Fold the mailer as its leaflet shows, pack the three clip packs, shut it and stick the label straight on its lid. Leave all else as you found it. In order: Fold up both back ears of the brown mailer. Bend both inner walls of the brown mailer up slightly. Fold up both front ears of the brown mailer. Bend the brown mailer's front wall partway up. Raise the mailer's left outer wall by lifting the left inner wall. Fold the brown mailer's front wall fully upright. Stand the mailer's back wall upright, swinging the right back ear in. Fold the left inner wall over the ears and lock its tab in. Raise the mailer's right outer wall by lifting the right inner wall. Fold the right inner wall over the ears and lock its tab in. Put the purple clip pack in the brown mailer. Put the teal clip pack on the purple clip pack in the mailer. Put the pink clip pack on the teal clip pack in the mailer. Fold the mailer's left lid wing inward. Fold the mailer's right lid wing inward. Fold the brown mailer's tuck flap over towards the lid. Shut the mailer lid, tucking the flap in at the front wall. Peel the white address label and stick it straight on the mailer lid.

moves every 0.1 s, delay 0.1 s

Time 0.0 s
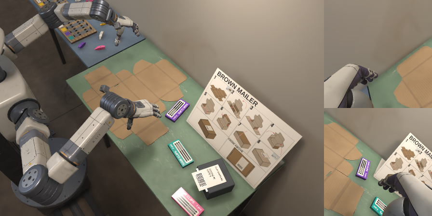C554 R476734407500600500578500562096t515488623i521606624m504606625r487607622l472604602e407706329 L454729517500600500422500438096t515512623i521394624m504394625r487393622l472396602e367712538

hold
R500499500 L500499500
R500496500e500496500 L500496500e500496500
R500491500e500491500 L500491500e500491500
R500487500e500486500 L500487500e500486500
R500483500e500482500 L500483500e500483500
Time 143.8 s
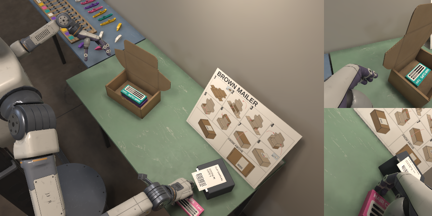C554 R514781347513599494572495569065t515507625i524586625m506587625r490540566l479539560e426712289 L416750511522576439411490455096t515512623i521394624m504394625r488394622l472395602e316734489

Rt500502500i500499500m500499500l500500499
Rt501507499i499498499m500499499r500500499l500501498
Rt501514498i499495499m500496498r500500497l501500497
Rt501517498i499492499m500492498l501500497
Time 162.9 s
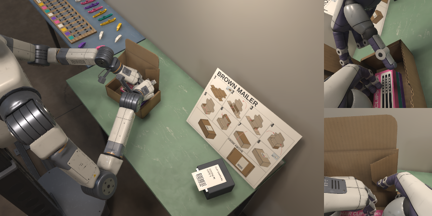C554 R470754464468576557581491557096t515487623i524601626m506606625r490540566l479540559e442742344 L460768472503599510403501524040t515480624i521425625m504426625r488425622l472423609e356731492

R505502508i501505499
R501500498499499500500i500505498 Li500498500
R500498488497496500500i500505498 Li501498501
R500496476494493499500i500505498 Lt502503500
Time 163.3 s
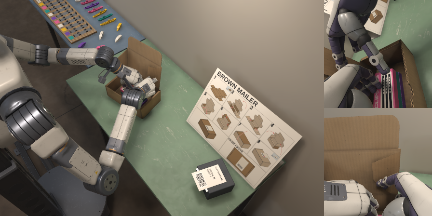C554 R471754465468577556581491559096t515487623i525602626m506606626r490540566l479540559e443742348 L460768472503599510403501524040t515480625i521425625m504426625r488425622l472423609e356731492

R498494466492491497500i500507498 Li500499501
R494493462490489496500i500507497
R491492464488488495500i500506498
R490493471488488494500
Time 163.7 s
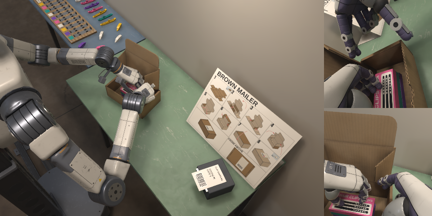C554 R469751450465585541571496570096t515487623i524607623m506606626r490540566l479540559e450736337 L460768472504599510403501524040t515481624i521426626m504426625r488425622l472423609e356731492

R491495479491491495500i499499501
R495498487494494497500i499497501
R498500495i500497501
Ri500499500
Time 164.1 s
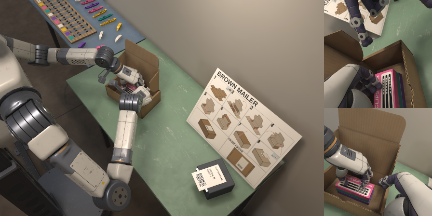C554 R466749441467591527563499578096t515487623i523605624m506606626r490540566l479540559e456730330 L460768472504599510403501524040t515481624i521426626m504426625r488425622l472423609e356731492

hold
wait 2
Rr500500501 Li500497500
Ri499504499m499500500r500499514l501498505
Ri498504499m498500500r499511539l501500525
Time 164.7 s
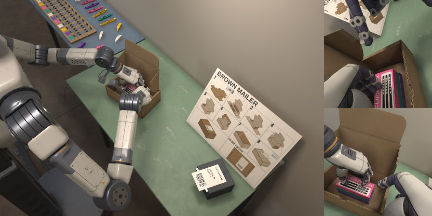C554 R465749441467591527562500578096t515487623i523601626m506606626r490540566l479540559e456730330 L460768472504599510403501524040t515481624i521426626m504426625r488425622l472423609e356731492

Ri498504499r495546553l497523545
Rr498563540l491556540
Rm499500500r499554516l492558519
Rr501524500l496543497
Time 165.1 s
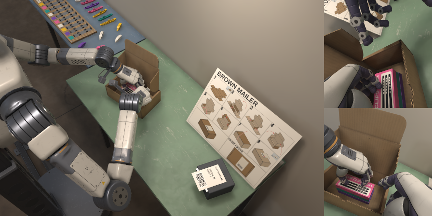C554 R465749441467591527562500578096t515487623i521605624m505606626r487578622l476560606e456730330 L460768472503599510403501524040t515481624i521425625m504426625r488425622l472423609e356731492

Rr500510498l500516494
R501499501500500499500t500505502i500492502m500494500r500497499l501491502 L498507501t502509500i501491500m500493500r500493500l500494500
R498490504500500495500t500512501i500484501m500488499r500489500l501489505 L498498501t503524500i501477500m500482501r500485500l501486499
R493478507500501490500m500489500 L498485501500499501500t503538496i501461495m500476501r500472500l500478495
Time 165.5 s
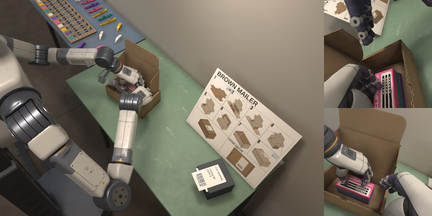C554 R465749441468591527562499578096t515488623i521604625m504605626r487604622l472598605e456730330 L460768472503599510403501524041t515481624i521425625m504424625r488424622l472421609e356731492

R489463512499501483500t500512500i500490499m500488500r500489500l500490502 L496471498499494501500t500528496i500466493m500477500r500479500l500482494
R486452517499502478500i500489500m500488500r500489500l500487501 L490465494497489501500t498512498i499489498m500484499r500487499
R487447526499503478500t500506499i500487500m500488500r500489500l500489500 L483473488495482501500t498500501i499504503r500493499l500494497
R491449534498503481500t500511500i500488500m500488500r500488500l500498499 L477486486493476502500l500497499e490511489
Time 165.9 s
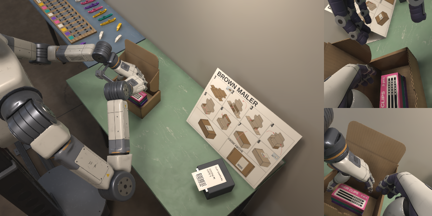C554 R462734446490596527562485577069t515503625i521587625m504589625r487588622l472582610e459731341 L458758471501600508401500516096t517516621i522386620m504397626r488398622l472399604e357730493

R499454542496502486500t500512500i500495500m500489500r500495500l500498500 L472493488490474502500t499497501l500498499
R507460548495502490500t500511500i500497500m500495500r500495500l500499500 L466494493488474500500
R515469553493501496500t500499500m500499500r500497500 L456497504485477496500
R521477554492500502500t500507499i500494499m500497499e510465558 L448500516483481494500
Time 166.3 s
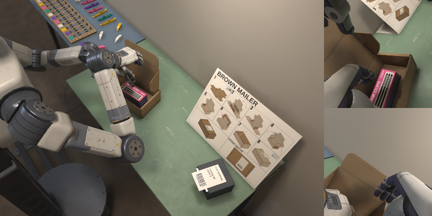C554 R462716460512597523560475576047t515514625i521576625m504576625r488578622l472578609e466725374 L448753465499600496401498483096t515513623i521396625m504394625r488393622l472396602e349736487

R524484551491500506500t500504500i500499500m500498500e516456544 L447502528483488494500
R524491545491500507500t500510499i500496500m500498500e519451532 L452504537485496494500
R518501528491500508500t499500500i500502500m500501500e515462518 L461506545488504496500
R509509511492500508500t500499500i500502500e510477507 L470509551491511497500
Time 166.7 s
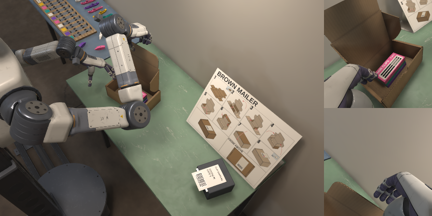C554 R471706485507599508561489578038t515520624i521572625m504574625r488575622l472577609e472707395 L424753475512595471408499460096t515512623i521396625m504393625r488393622l472396602e317734488

R503509501496500505500e505491500 L489513554493516498500
L508517554493519498500
R502502500m500499500 L525520549494519499500e546502517
L536522542495519499500
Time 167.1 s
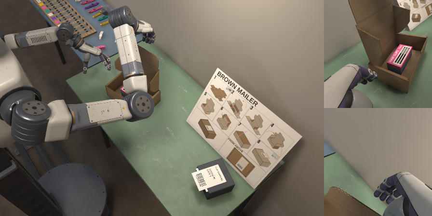C554 R473708487500600500562500579040t515520624i521574625m504575625r488575622l472577609e474700397 L417758497507590457402499481096t515512623i521396625m504393625r488393622l472396602e310722500

R501501500 L541522531496518499500
L543520520497516500500
L539515500499510500500
L535509483500504500500
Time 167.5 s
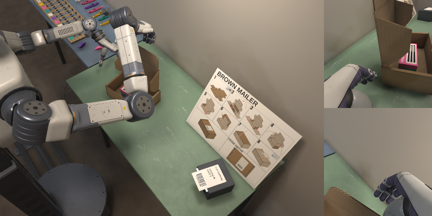C554 R473709487500600500562500578039t515520624i521574625m504574625r488575622l472577609e474701397 L434767512496587450400500508096t515512623i521396625m504393625r488393622l472396602e339724504

L531507474
L528505473
L519503478
L511501484
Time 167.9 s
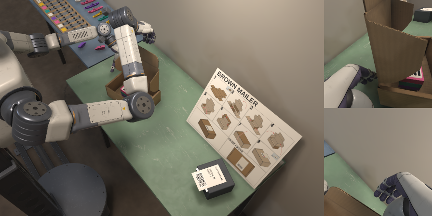C554 R473709487500600501562499578039t515520624i521574625m504574625r488575622l472577609e474701397 L447770504494586450401500512096t515512623i521396625m504393625r488393622l472396602e353725500

L505501488
L502500491
L501500496
hold
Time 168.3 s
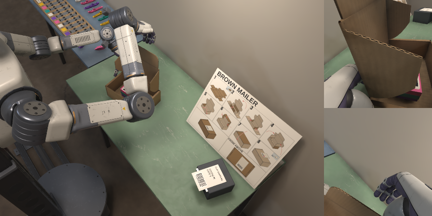C554 R473709487500600501562499579039t515520624i521574625m504574625r488575622l472577609e474701397 L451770497494587450401500512096t515512623i521396625m504393625r488393622l472396602e354726498

hold
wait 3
L499500500
R499500499
L499500500
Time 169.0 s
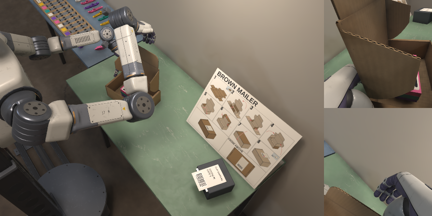C554 R473709487500600501562499578039t515520624i521574625m504574625r488575622l472577609e474701397 L451771496494587450401500512096t515512623i521396625m504393625r488393622l472396602e354727498

hold
hold
R500503500t500504500i500496500m500496500r500494500l500496500e502497498
R500507500t500505500e504497495
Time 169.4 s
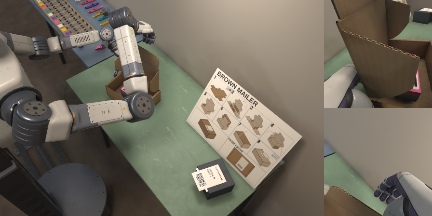C554 R473709487500600501562500578039t515520624i521574625m504574625r488575622l472577609e474701396 L451771496494587450401500512096t515512623i521396625m504393625r488393622l472396602e354727498

R500511499i500496500m500496500r500494500l500496500e505497493
R499514499t500504500i500496500m500496500r500494500l500495500e503501494
R500516499t500503500i500496500m500496500r500494500l500495500
R500516499t500504500i500496500m500496500r500494500l500495500
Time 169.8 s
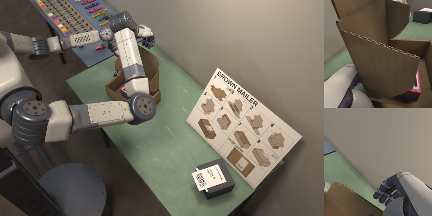C554 R473714487500600500562500578028t515525624i521569625m504568625r488567622l472571609e476700394 L451771496494587450401500512096t515512623i521396625m504393625r488393622l472396602e354726498

R499512500t500504500i500496500m500496500r500494500l500495500
R499509500t499504500i500496500m500496500r500494500l500494500
R500505500t499504500i500496500m500496500r500494499l500494500
Rt500504500i500496500m500496500r500494499l500494500
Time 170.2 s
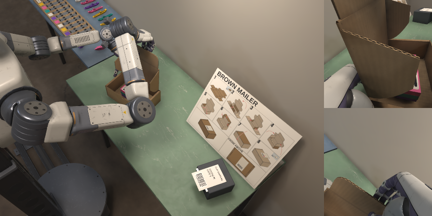C554 R473719487500600500562500578019t515530624i521564625m504563625r488559622l472564609e475703392 L451771496494587450401500512096t515512623i521396625m504393625r488393622l472396602e354726498

Rt500504500i500496500m500496500r500494500l500494500
Rt500504500i500496500m500496500l501494500
Rt500504500i500495500m500496500r500496500l501494500
Rt500504500i500495500m500496500
